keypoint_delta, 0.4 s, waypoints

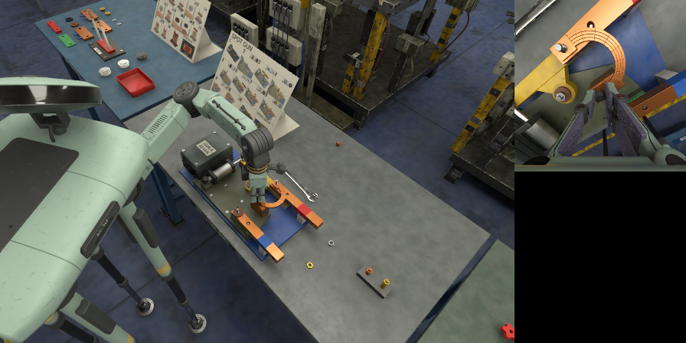R 1 899 613, 0 100 0, 7 0 -100, 16. Base. Camera 1005, 0 79 62, 100 0 0

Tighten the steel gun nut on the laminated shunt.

R501500501518500488486500512 B500500500
